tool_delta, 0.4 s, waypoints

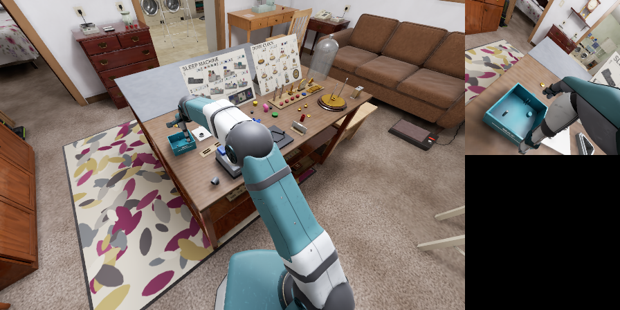R -230 570 627, -5 100 -2, -49 0 87, 96, tips 15 -12 123, 21 106 124, 4 106 126. Base. Head 7 50. Camera 653, 0 76 65, 100 0 0

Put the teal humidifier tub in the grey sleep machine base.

R500500535500500500500t500500500i500500500m500500500 B500500500 E501500
